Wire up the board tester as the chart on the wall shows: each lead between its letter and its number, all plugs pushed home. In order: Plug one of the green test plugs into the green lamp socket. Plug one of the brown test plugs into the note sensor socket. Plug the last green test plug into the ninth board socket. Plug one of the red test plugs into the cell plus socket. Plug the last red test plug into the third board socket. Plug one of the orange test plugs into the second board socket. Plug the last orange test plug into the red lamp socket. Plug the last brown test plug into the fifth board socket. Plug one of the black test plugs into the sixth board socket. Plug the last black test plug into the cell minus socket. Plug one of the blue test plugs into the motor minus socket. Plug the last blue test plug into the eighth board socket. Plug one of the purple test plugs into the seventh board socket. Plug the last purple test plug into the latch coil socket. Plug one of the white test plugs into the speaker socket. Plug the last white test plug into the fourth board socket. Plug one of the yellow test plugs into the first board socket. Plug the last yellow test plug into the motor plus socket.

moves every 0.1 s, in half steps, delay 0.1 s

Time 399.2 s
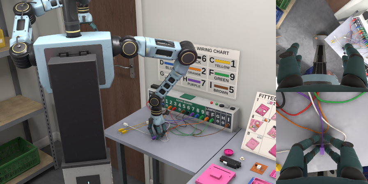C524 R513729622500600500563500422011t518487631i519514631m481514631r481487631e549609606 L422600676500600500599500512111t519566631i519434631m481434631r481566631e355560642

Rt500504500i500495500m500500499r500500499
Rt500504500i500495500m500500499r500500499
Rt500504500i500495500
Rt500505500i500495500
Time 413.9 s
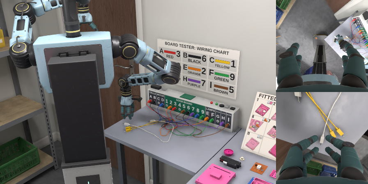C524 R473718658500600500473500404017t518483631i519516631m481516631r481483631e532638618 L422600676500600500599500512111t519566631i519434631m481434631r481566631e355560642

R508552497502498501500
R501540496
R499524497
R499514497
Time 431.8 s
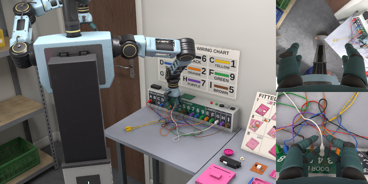C524 R540712668500600499422500562020t518482631i519518631m481511631r481490631e549606611 L422600676500600500599500512111t519566631i519434631m481434631r481566631e355560642

R503540503501504498500
R502526501
hold
R499504497
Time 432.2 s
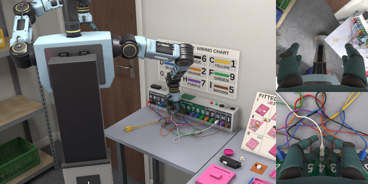C524 R541719669500600500424500565020t518482631i519518631m481511631r481490631e547613612 L422600676500600500599500512111t519566631i519434631m481434631r481566631e355560642

hold
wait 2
R502502501
R506504502501498503500
R509504505
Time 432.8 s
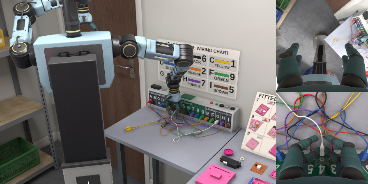C524 R541719669500600500424501565020t518482631i519518631m481511631r481490631e547614612 L422600676500600500599500512111t519566631i519434631m481434631r481566631e355560642

R508500507
R507496509
R507494509
R507492509501500498500
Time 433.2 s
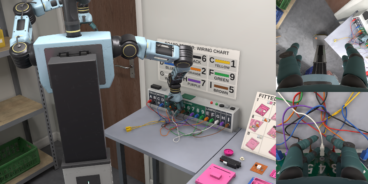C524 R543720670499600500423499564020t518482631i519518631m481511631r481490631e547615612 L422600676500600500599500512111t519566631i519434631m481434631r481566631e355560642

R508494512
R511494515
R514496518
R514496518
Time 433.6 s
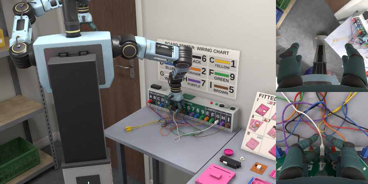C524 R544720672499600500423500564019t518482631i519517631m481511631r481490631e546616613 L422600676500600500599500512111t519566631i519434631m481434631r481566631e355560642

R518496520
R516496519
hold
R510498512
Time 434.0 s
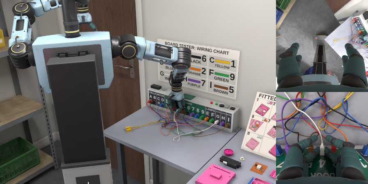C524 R545719673499600499423500564019t518482631i519517631m481511631r481490631e545618614 L422600675500600500599500512111t519566631i519434631m481434631r481566631e355560642

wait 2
R507498509t500502501i500500501m500475486r500524486
R504498506t500502500m500507500r500492500
R501500503m500508500r500491500
R497500497m500509500r500491500
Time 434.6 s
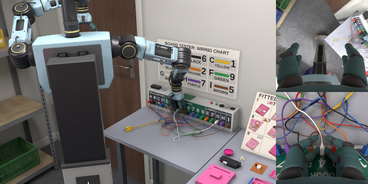C524 R545719673500600500423500564017t518483631i519516631m481512631r481488631e545617614 L422600675500600500599500512111t519566631i519434631m481434631r481566631e355560642

R491498490i500501500m500507501r500493501
R490496488
R492492488m500507502r500493502
R493484491m500507502r500494502
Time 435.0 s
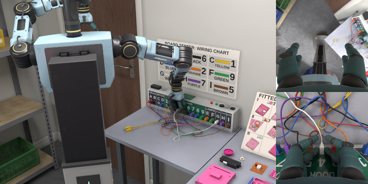C524 R545719674500600500423500564016t518484631i519516631m481515630r481484630e546616613 L423600676500600500599500512111t519566631i519434631m481434631r481566631e355560642

R495468492500498500500i500501500m500506502
R493454491500494500500m500505502r500496502
R483458487500482500500m500500501r500500501
R473468481500466500500m500497500r500504500
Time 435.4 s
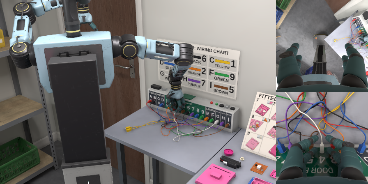C524 R544715672500600500422500563017t518484631i519517631m481521632r481479632e548611612 L422600676500600500599500512111t519566631i519434631m481434631r481566631e355560642

R459484472499444502500m500496499
R448492463499426502500m500496499r500503499
R441498458500414500500r500502499
R436498459500410500500
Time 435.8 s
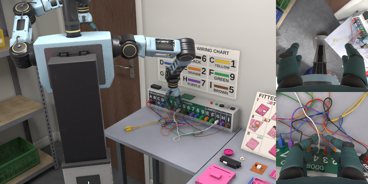C524 R539711668500600500408500539017t518484631i519517631m481518631r481482632e549606611 L422600676500600500599500512111t519566631i519434631m481434631r481566631e355560642

R438498461500408500500
R435498463498408499500
R434498464500408500500
R434498466500408500500
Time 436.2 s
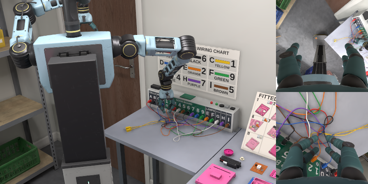C524 R528711662500600500401500486017t518484631i519517631m481517631r481483631e550603610 L422600676500600500599500512111t519566631i519434631m481434631r481566631e355560642

R434498466499408502500
R431498467497408501500
R430498471500408500500
R427500472500408500500
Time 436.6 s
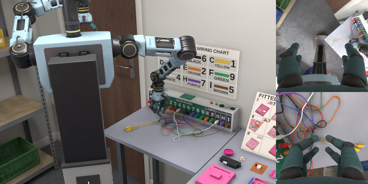C524 R517711656500600500423500436017t518484631i519517631m481517631r481483631e550604610 L422600676500600500599500512111t519566631i519434631m481434631r481566631e355560642

R426500474500408500500
R424498474500408500500
R424498475500406500500e489536513
R419498476500406500500e487542512
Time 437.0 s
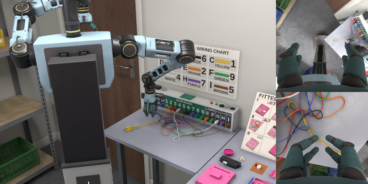C524 R505711652500600500469500405017t518484631i519517631m481517631r481483631e549609610 L422600676500600500599500512111t519566631i519434631m481434631r481566631e355560642

R417498477500408500500
R416498474500408500500
R415498476500408500500
R415500476500410500500
